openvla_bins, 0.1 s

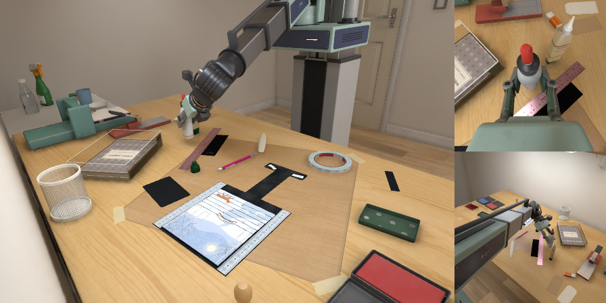R -129 -97 899, -42 33 85, 81 -30 51, 34. Camera 382, -5 -90 -44

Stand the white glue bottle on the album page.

137 134 112 127 118 123 82
